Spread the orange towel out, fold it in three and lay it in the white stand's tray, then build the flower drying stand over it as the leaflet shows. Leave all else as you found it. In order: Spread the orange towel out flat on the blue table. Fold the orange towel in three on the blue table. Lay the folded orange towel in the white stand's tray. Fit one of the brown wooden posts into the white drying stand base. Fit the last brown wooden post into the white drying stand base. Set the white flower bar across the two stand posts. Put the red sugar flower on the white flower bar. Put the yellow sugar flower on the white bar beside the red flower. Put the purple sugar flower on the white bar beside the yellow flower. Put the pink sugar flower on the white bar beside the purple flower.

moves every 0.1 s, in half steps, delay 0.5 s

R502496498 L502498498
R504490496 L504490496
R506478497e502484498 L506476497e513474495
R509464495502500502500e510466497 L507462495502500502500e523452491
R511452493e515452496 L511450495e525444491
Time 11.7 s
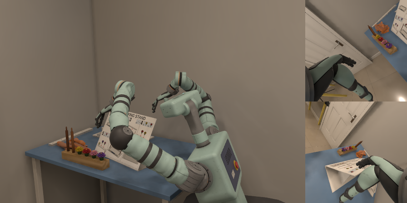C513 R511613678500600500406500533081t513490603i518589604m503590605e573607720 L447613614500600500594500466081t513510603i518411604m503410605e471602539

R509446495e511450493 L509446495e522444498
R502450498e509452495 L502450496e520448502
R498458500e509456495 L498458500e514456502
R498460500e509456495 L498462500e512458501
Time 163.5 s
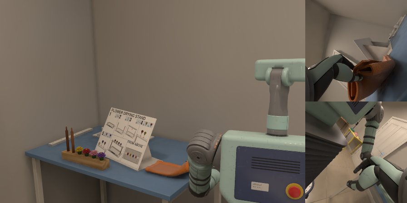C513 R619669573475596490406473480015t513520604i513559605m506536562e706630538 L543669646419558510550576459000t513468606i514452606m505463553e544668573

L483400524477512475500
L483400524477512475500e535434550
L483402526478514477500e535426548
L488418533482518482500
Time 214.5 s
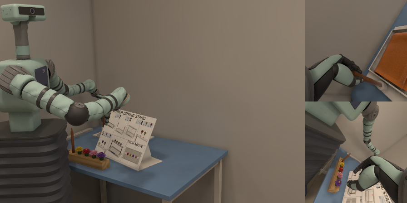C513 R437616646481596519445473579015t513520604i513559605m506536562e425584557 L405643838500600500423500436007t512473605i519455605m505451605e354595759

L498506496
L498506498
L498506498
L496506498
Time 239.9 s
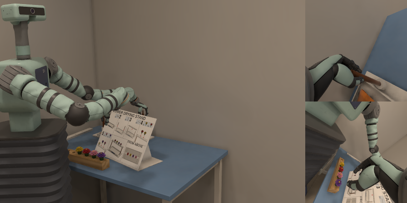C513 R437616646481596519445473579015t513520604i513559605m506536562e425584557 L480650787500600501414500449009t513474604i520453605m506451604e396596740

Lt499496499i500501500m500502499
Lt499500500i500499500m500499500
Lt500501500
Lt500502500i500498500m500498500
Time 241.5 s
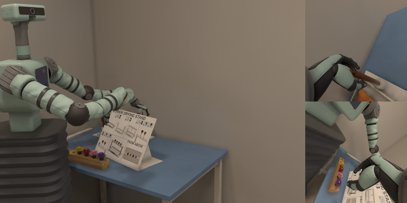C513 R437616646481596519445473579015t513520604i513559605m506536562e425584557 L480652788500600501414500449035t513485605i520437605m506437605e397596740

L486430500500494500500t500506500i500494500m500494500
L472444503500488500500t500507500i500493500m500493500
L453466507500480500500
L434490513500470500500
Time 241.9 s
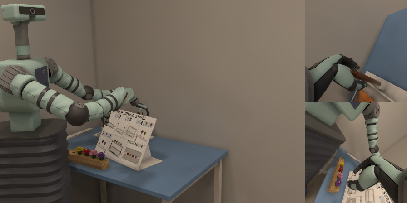C513 R437616646481596519445473579015t513520604i513559605m506536562e425584557 L481648788500600501414500449036t513485605i520437605m506437605e396597741

L424504514500466500500
L422508513500464500500
L422508513500464502500
L422508513500464502500
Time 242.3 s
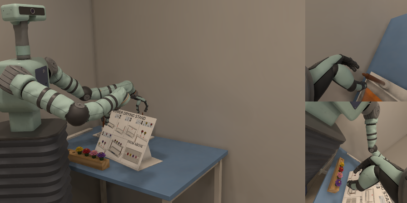C513 R437616646481596519445473579015t513520604i513559605m506536562e425584557 L476636788500600501418501443046t513490605i520431605m506431605e390600742

L422508513500464502500
L422510513500464502500
L420510515500462502500
L420510515500462500500
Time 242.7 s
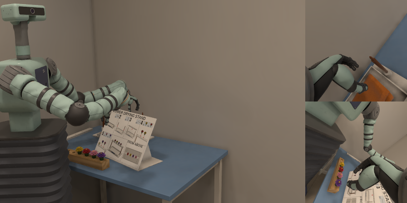C513 R437616646481596519445473579015t513520604i513559605m506536562e425584557 L460637792501600500436501423049t513492605i520430605m506430605e378609741

L422510513500464500500
L422510513500464502500
L422510513500464502500
L422512513500464502500e476512485
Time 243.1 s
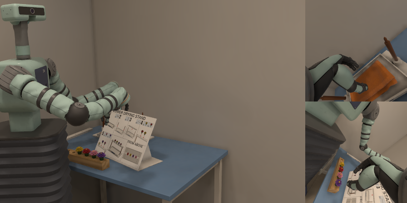C513 R437616646481596519445473579015t513520604i513559605m506536562e425584557 L443639796500600500459500409049t513492605i520430605m506430605e370615737

L422518513500464502500e475510487
L422520513500464502500e479510486
L422524513500464502500
L422526513502464502500
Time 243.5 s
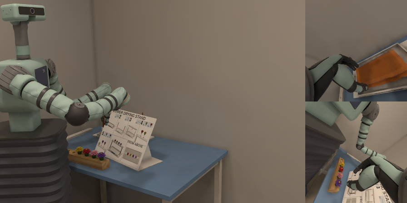C513 R437616646481596519445473579015t513520604i513559605m506536562e425584557 L425642799501600500487500401049t513492605i520430605m506430605e364619732

L422526513502464502500
L422526513500464500500
L422526513500464500500
L422526513500464502500e484502500
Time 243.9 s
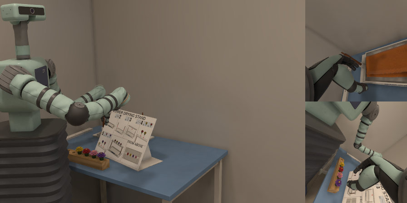C513 R437616646481596519445473579015t513520604i513559605m506536562e425584557 L408646803500600499515499401049t513492605i520430605m506430605e358621729

L422526515500464502500e483500504
L422526515500464500500e488498503
L422526513502464500500e489498505
L422524513502464502500e489496509
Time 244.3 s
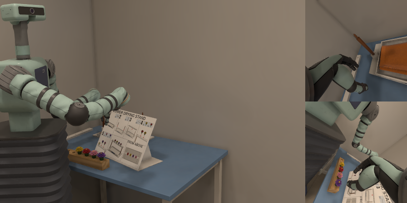C513 R437616646481596519445473579015t513520604i513559605m506536562e425584557 L391653806501600499541499409049t513492605i520430605m506430605e355623726

L424524512500464502500
L426524512500466500500
L441518509500474500500
L459510507502482502500
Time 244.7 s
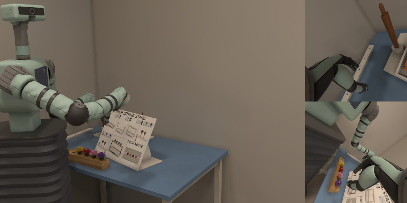C513 R437616646481596519445473579015t513520604i513559605m506536562e425583557 L374660810501600499565499424049t513492605i520430605m506430605e351623727

L477504504502490502500
L492500499
hold
L498496498500500500500
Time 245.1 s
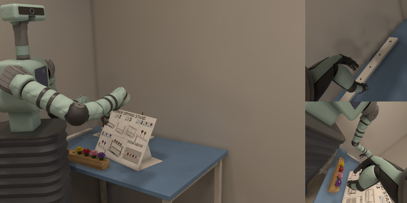C513 R437616646481596519445473579015t513520604i513559605m506536562e425584557 L357666813501600499583499444049t513492605i520430605m506430605e350621730

L498496498
hold
hold
L496506502
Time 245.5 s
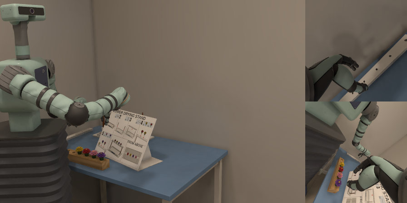C513 R437616646481596519445473579015t513520604i513559605m506536562e425584557 L353668814500600500586500449049t513492605i520430605m506430605e350621731

L491518505
L485532510
L480546514
L483554512
L487554509
L492544503
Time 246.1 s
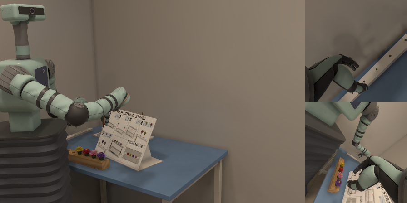C513 R437616646481596519445473579015t513520604i513559605m506536562e425584557 L353669815500600500586500449049t513492605i520430605m506430605e349620732

L496536500
L498524498
L500510498
L498502498
